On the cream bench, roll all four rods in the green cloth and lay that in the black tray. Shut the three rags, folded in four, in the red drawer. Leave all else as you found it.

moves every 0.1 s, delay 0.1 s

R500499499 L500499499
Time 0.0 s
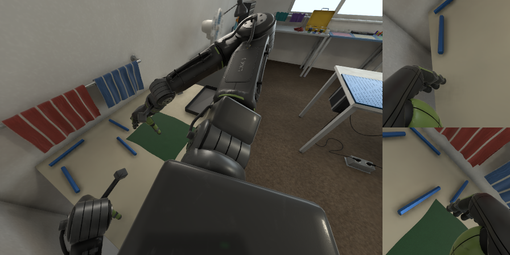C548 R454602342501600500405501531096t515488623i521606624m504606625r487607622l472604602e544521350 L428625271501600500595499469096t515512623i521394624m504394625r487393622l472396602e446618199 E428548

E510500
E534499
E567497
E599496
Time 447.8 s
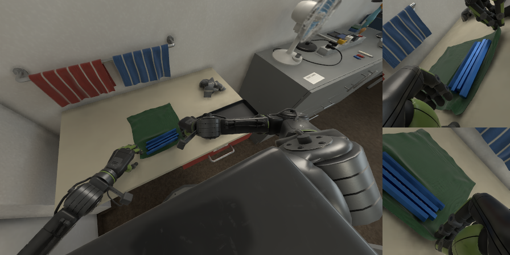C558 R496631325497600504437495577000t515538625i523549625m504550626r487547621l472549610e589591313 L445632296510592537475538411032t514477624i521429626m504430625r487430622l473428609e392596193 E474557

L503504504
L503500506
L503500506500500500500t500501500
L502500505
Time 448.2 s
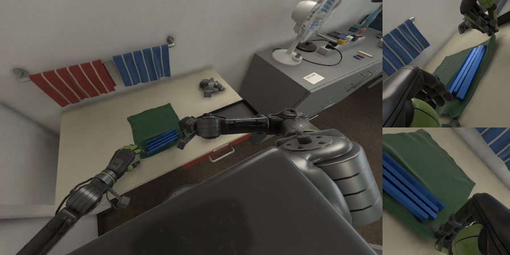C558 R496631325497600504437495577000t515538625i523549625m504550626r487547621l472549610e589591313 L446634297515589543470545416031t515475624i521430626m504430625r487430622l473428609e391595192 E474557

hold
Lt500502500
hold
hold
L501500502500498500500
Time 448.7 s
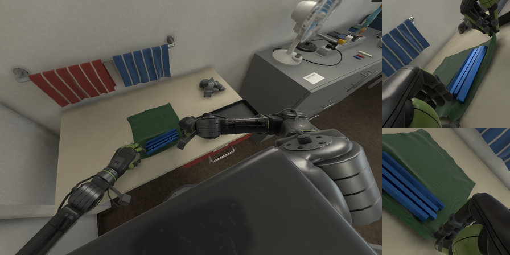C558 R496631325497600504437495577000t515538625i523549625m504550626r487547621l472549610e589591313 L446634299515589543470545416031t515476624i521430626m504430625r487430622l473428609e391596194 E474557

L501500504499496500500
L501500505498494501500
L501500505498494501500
L501500504499495500500
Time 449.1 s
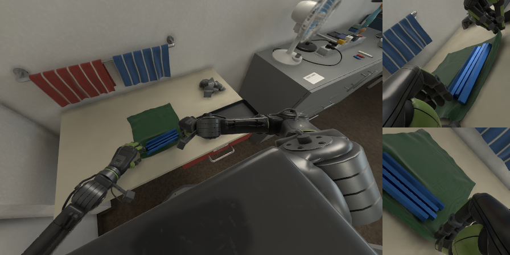C558 R496631325497600504437495577000t515538625i523549625m504550626r487547621l472549610e589591313 L447634300512590542475543413031t515476624i521430626m504430625r487430622l473428609e394599194 E474557

L500500504499495500500
L500500503t500501501
hold
hold
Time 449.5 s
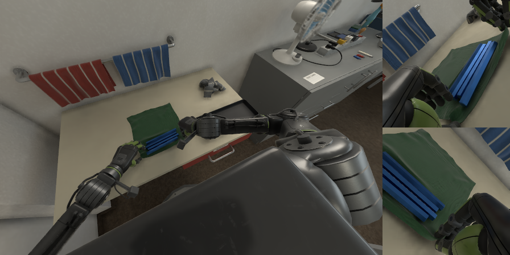C558 R496631325497600504437495577000t515538625i523549625m504550626r487547621l472549610e589591313 L446634302510591541480542411032t515477625i521430626m504430625r487430622l473428609e397603195 E474557

hold
L501501501499498501500t500506500i500496500m500496500r500496500l500496500
L501501502498497501500t500507500
L501500503496495501500t500507500
L501500503495493501500t500507500
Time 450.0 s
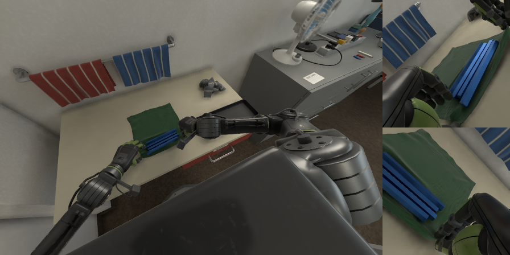C558 R496631325497600504437495577000t515538625i523549625m504550626r487547621l472549610e589591313 L447634302508591540482540410036t515478624i521428626m504427625r487427622l473425609e398604196 E474557

L501500503494492500500
L501500503493491500500
L500499504492491501500
L500499504493491501500t501503501
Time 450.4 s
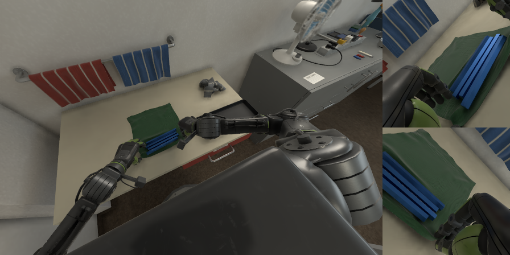C558 R496631325497600504437495577000t515538625i523549625m504550626r487547621l472549610e589591313 L446634303503595531492532405041t514482624i521426626m504426625r487426622l473424609e403610201 E474557

L500499503493490500500t501500500e511509518
L500499502493490500500t500497500
L499499502493490500500t500496500
L499500502494490499500t500497500
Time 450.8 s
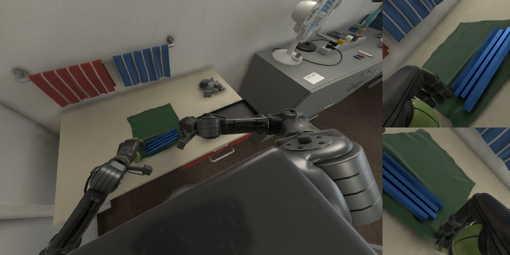C558 R496631325497600504437495577000t515538625i523549625m504550626r487547621l472549610e589591313 L446634304499598520506520402043t515483625i521426626m504426625r487426622l473424609e408614209 E474557

L499501501494490499500
L498502501494490499500
L498503501494491499500
L499503501494492499500
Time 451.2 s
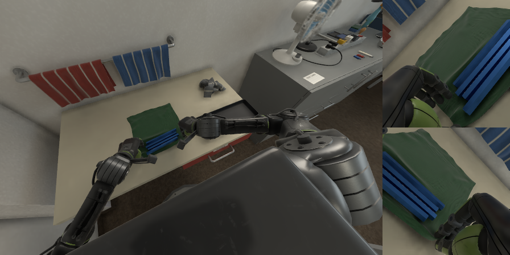C558 R496631325497600504437495577000t515538625i523549625m504550626r487547621l472549610e589591313 L446635305498599511521511403040t515481625i521426626m504426625r487426622l473424609e414617215 E474557

L499503500495495499500
L499503500497497499500
hold
L500502499499500500500
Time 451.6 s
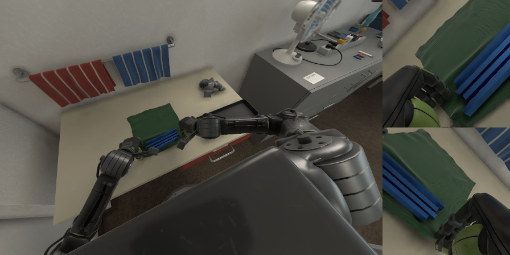C558 R496631325497600504437495577000t515538625i523549625m504550626r487547621l472549610e589591313 L445636305499600503530503405040t515481624i521426626m504426625r487426622l473424609e417619219 E474557

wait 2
L500501499
L500500499t501500500
L501498499501500500500
L501496500
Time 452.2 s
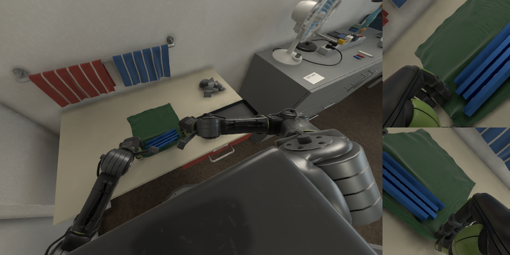C558 R496631325497600504437495577000t515538625i523549625m504550626r487547621l472549610e589591313 L445636305499600502530502405040t515480624i521426626m504426625r487426622l473424609e417619220 E474557

L501495500500499500500
L501495502500498500500
L501496504501497500500
L500499505500497500500
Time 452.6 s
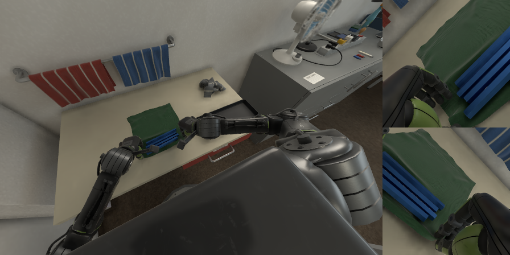C558 R496631325497600504437495577000t515538625i523549625m504550626r487547621l472549610e589591313 L446635305499600502532502405040t515480624i521426626m504426625r487426622l473424609e418619221 E474557

L499501504500498500500
L499502502
L500503500
L500504500
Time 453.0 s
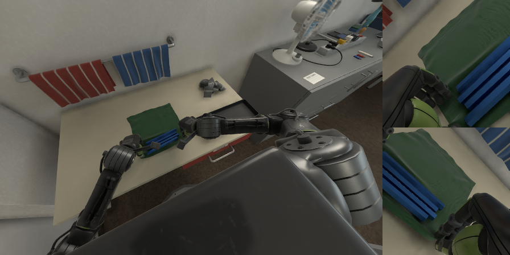C558 R496631324497600504437495577000t515538625i523549625m504550626r487547621l472549610e589591313 L445635307499600502535503406040t515480624i521426626m504426625r487426622l473424609e420619222 E474557

L500503500
L500502499
hold
hold
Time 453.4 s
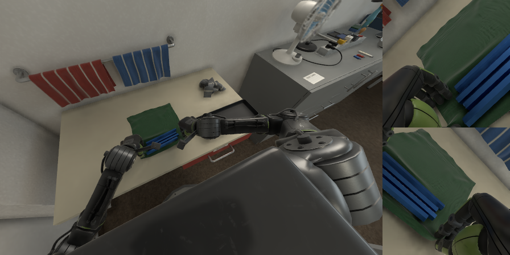C558 R496631325497600504437495577000t515538625i523549625m504550626r487547621l472549610e589591313 L446636307499600502534503406040t515481624i521426626m504426625r487426622l473424609e420620222 E474557

Lt500488500i500507500m500512500r500512500l500512500
hold
Li500507500m500507500r500506500l500507500
Lt500495500i500507500m501504500r500503500l500503500
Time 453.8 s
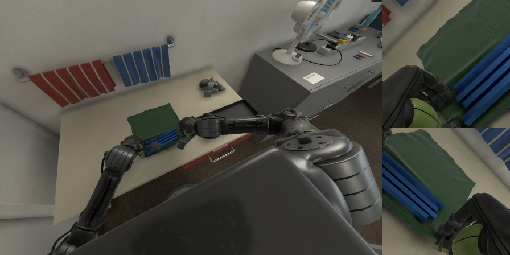C558 R496631325497600504437495577000t515538625i523549625m504550626r487547621l472549610e589591313 L446636307499600502534502406024t515473625i521432626m503436626r487436622l472434609e420620222 E474557

Lt501497499i500504499m501502499r500505500l500505500
Lt501488497i499507498m500505499r500507500l500506500
Lt502480494i499510497m500507498r500506500l500505500
L499502499t502484495i500508498m500505499
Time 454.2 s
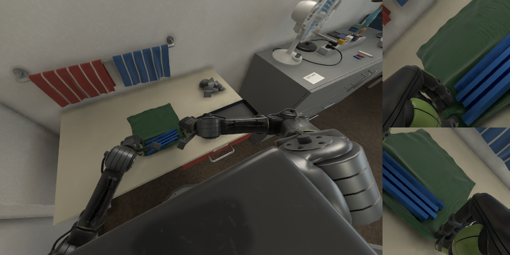C558 R496631325497600504437495577000t515538625i523549625m504550626r487547621l472549610e589591313 L446636307499600502535502406012t515466623i521439625m504439625r487441622l472439609e420620222 E474557

Lt501492497r500502500l500502500
L500500498t500499500i500501500r500502500l500503500
Lt499503501i499500500m500501500
Lt499505502i500499500r500502500
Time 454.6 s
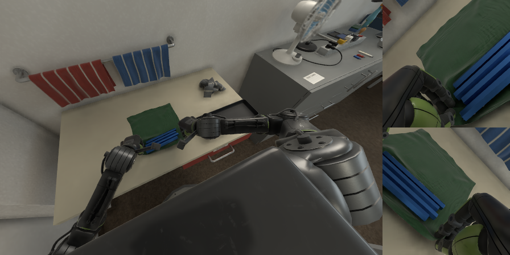C558 R496631325497600504437495577000t515538625i523549625m504550626r487547621l472549610e589591313 L446636307499600503534503406001t516458621i521443624m504442624r487444622l472442609e420620222 E474557

L500500498t499505502i500499501
Lt499505502i500498501m500500501
L500500498t500505502
Lr500501500l500501500
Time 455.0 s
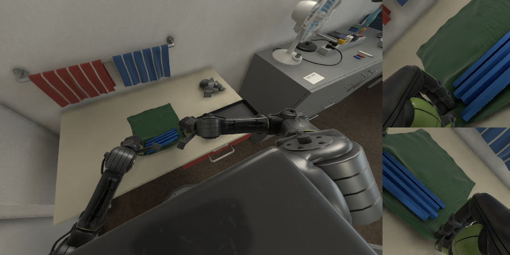C558 R496631325497600504437495577000t515538625i523549625m504550626r487547621l472549610e589591313 L446636307499600503534503406005t515462623i521442625m504442625r487445622l472443609e420620221 E474557

Lt500503501m500501500
hold
Lt500503501
Ll501501500
Lr500501500
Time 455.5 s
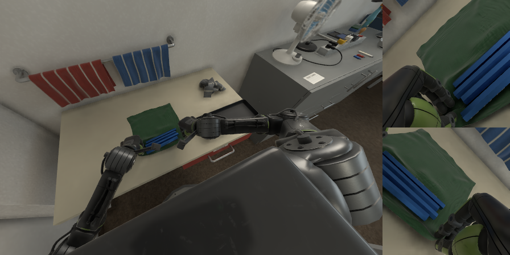C558 R496631325497600504437495577000t515538625i523549625m504550626r487547621l472549610e589591313 L446636307499600503534503406006t515463623i520441625m504443625r487446622l472444609e420620221 E474557

Lt500499500i500502500m500501500
L500501498t501492498i500506499m500503499
Lt502485494i500510497m500505498
Lt502484494i500510497m500506498r500501500l500501500
L500500499t501488495i500508497
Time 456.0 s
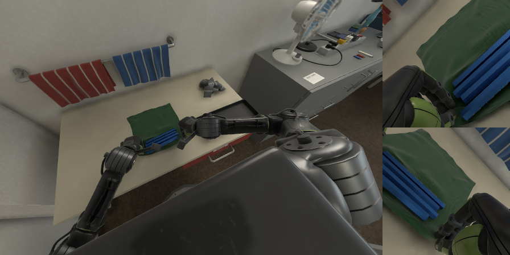C558 R496631325497600504437495577000t515538625i523549625m504550626r487547621l472549610e589591313 L446636307499600502534503406000t516457622i521445624m504445624r487447622l473445609e420620221 E474557

Lm500503499r500502500
L500499499t502490496i499508497m500503499l500502500
hold
L500499498i499509497
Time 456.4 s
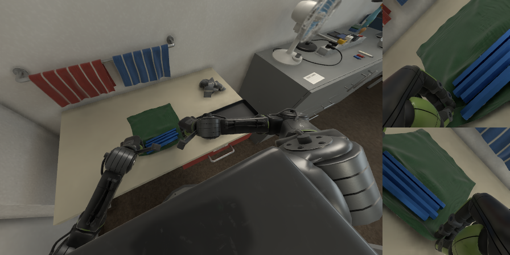C558 R496631325497600504437495577000t515538625i523549625m504550626r487547621l472549610e589591313 L446636306499600502534503406000t515453620i521446624m504448623r487449622l473447609e420620221 E474557

Lt502490496r500501500l500501500
Lm501503499
Li499510496l500501500
Lt502490496r500501499
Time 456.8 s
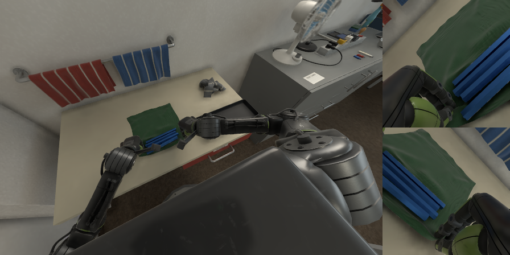C558 R496631325497600504437495577000t515538625i523549625m504550626r487547621l472549610e589591313 L446636306499600502534503406000t515452621i521445625m504448624r487450622l473448609e420620221 E474557

Lm500504499
hold
hold
L500498498i500511496l500501500
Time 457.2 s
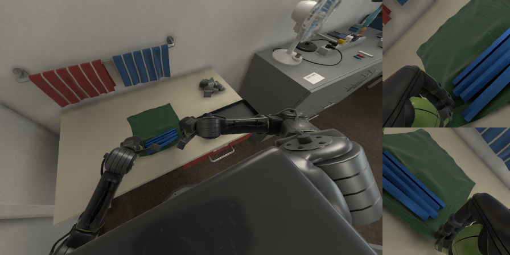C558 R496631325497600504437495577000t515538625i523549625m504550626r487547621l472549610e589591313 L446636306499600502534503406000t515452621i520445625m504449624r487451621l473449609e420620221 E474557

L500496497500501500500t502489495r500501500
L499493496500503500500
L499491495501504500500m500504498
L500491494501504500500
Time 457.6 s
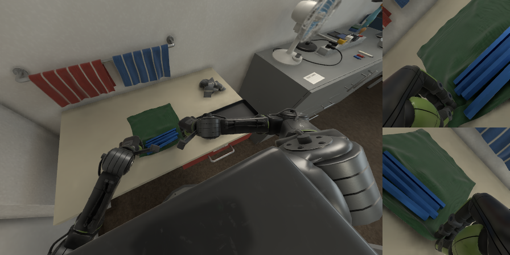C558 R496631325497600504437495577000t515538625i523549625m504550626r487547621l472549610e589591313 L446634305499600503532503405000t515452621i522446625m504449624r487451621l472450609e419619221 E474557

L500492494500504500500
L499493496500503500500
L499495497
L500497498500501500500
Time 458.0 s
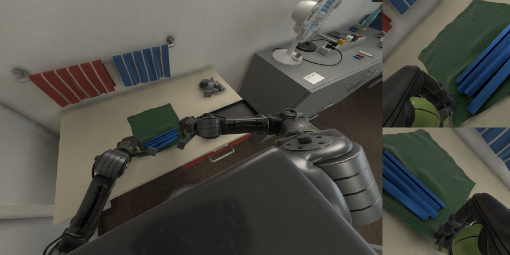C558 R496631325497600504437495577000t515538625i523549625m504550626r487547621l472549610e589591313 L445631303499600503527503404000t515452621i522446625m504450624r487452621l472450609e417618220 E474557

hold
Lr500497500l500498500
hold
Lt502490496l500497500
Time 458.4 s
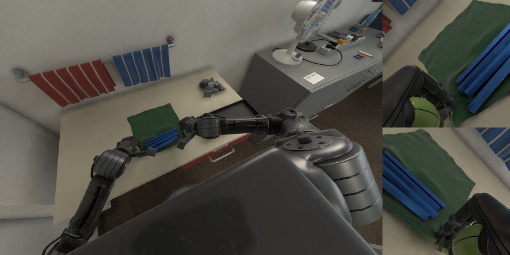C558 R496631325497600504437495577000t515538625i523549625m504550626r487547621l472549610e589591313 L446631303499600503526503404000t515452621i522446625m504450624r487450621l473449609e416618220 E474557

L500499499500502500500t501500499i499501499m500496500r500492502l499493501
L500498499500505500500t500520503i501487501m500486502r500485501l498482501
L500497499501509499500t500530503i501477501m499476501r500474501l498476500
L502496498501513499500t500531503i500482501m500481501r501481499l500481500
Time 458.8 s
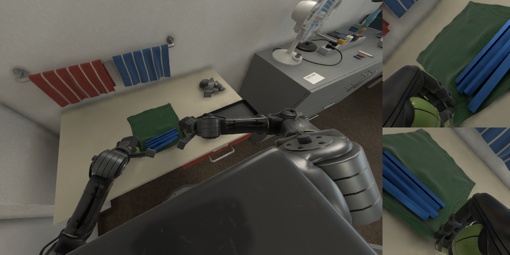C558 R496631325497600504437495577000t515538625i523549625m504550626r487547621l472549610e589591313 L446631303500600503521503402005t515461622i522440625m504442625r487439622l471437611e415618219 E474557

L502495498500515499500i499485500m501486500l501488499
L501495499500516498500m501491500r500494499l502493499
L501496499501517498500i499496499
L502496498501518499500
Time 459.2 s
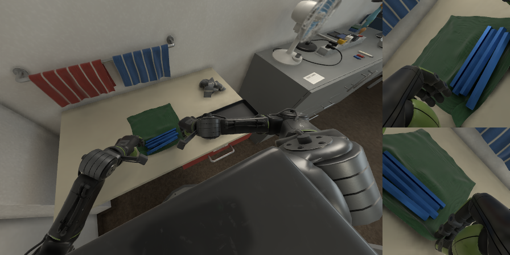C558 R496631325497600504437495577000t515538625i523549625m504550626r487547621l472549610e589591313 L446629303503600504498504400049t515486624i521421626m504422626r488422621l472419609e409614218 E474557

L502496498500517499500
L502497498500517498500
L502497498500517498500
L501497499500517499500
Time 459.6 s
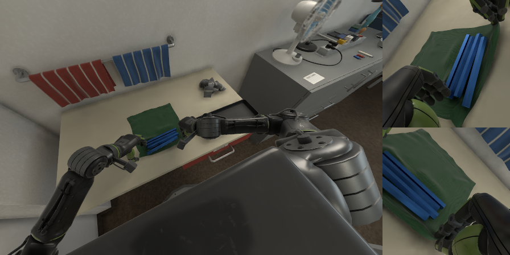C558 R496631325497600504437495577000t515538625i523549625m504550626r487547621l472549610e589591313 L448628302505600503472505404051t515486624i521421625m504420626r487420621l472418609e402610217 E474557

L502498499500518499500
L502498498500518499500
L502498498499517499500
L502499499499517499500
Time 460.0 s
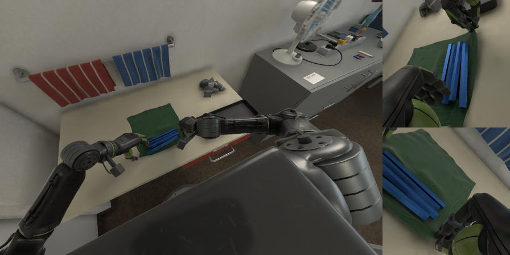C558 R496631325497600504437495577000t515538625i523549625m504550626r487547621l472549610e589591313 L449627301507600501447505415051t515486624i521421625m504420626r487420621l472418609e397605219 E474557

L503499499500517499500
L503499499500517499500
L502499498499517499500
L503499498499517499500
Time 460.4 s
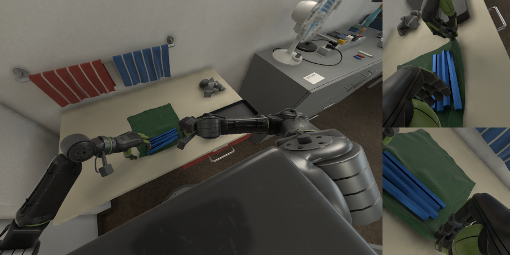C558 R496631325497600504437495577000t515538625i523549625m504550626r487547621l472549610e589591313 L450627301509600498427505432051t515486624i521421625m504420626r487420621l472418609e394602222 E474557

L503500499499518499500
L503500499499518499500
L502500499499517500500
L503500498499517500500
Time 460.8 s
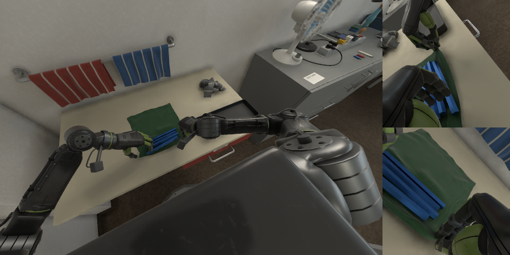C558 R496631324497600504437495577000t515538625i523549625m504550626r487547621l472549610e589591313 L451628301509599494411506454051t515486624i521421625m504420626r487420621l472418609e394600228 E474557

L503500498499517499500
L503500498498517499500
R500499499 L503500499498517500500
L503501499499517500500
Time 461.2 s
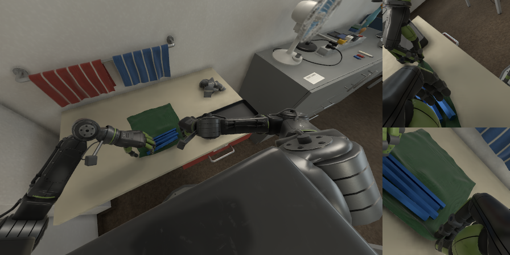C558 R496631324497600504437495577000t515538625i523549625m504550626r487547621l472549610e589591313 L452628300508599490403506478051t515486624i521421625m504420626r487420621l472418609e395599235 E474557

L503502498499517499500
L503502498499517499500
L503504498499517500500
L503506499499516500500
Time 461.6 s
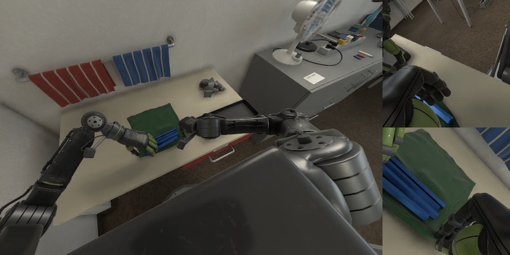C558 R496631324497600504437495577000t515538625i523549625m504550626r487547621l472549610e589591313 L453629300506599487400507505051t515486624i521421625m504420626r487420621l472418609e398598243 E474557

L501510499499511500500
L500513499
L500512499500501500500
L500508499
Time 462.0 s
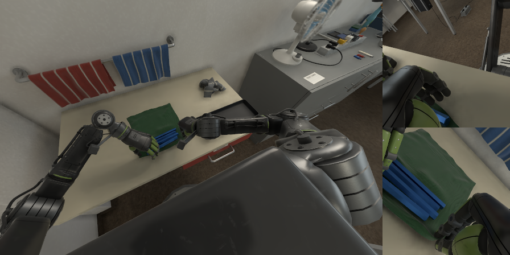C558 R496631324497600504437495577000t515538625i523549625m504550626r487547621l472549610e589591313 L453634299504599485402507518051t515486624i521421625m504420626r487420621l472418609e400598247 E474557

L500503499
hold
L500501499t500499500
hold
Lt500503501i500496501m500496500r500496500l500497500
L500500499500498499500t500504501i500496500
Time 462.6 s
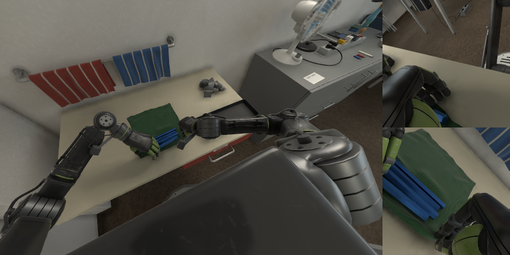C558 R496631324497600504437495577000t515538625i523549625m504550626r487547621l472549610e589591313 L453636300504599485402507518051t515486624i521421625m504420626r487420621l472418609e401599247 E474557

L500500499501496499500m500497500l500497500
L500501498502493500500t500504500
L500501498502490500500t500504500
L500501497502488499500t501504500
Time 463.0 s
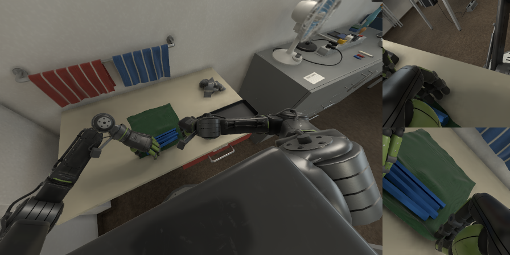C558 R496631324497600504437495577000t515538625i523549625m504550626r487547621l472549610e589591313 L454636300505599487401507511057t514489625i521417625m504417626r487417621l472415609e400599245 E474557

L500501497502487499500
L500501498501486500500
L500501498501486500500
L500501498500486500500t502501500
